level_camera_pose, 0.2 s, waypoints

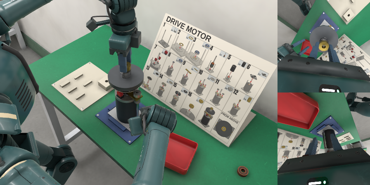R 16 671 501, -16 82 55, -96 0 -27, 44. L -39 534 623, 1 100 0, 28 0 96, 31. Base. Camera 1587, 0 73 69, 100 0 0
R504668375484582555404500473044 L490633406501600500528500596031 B500500500

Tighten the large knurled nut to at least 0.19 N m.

L490633405501600500527500596046
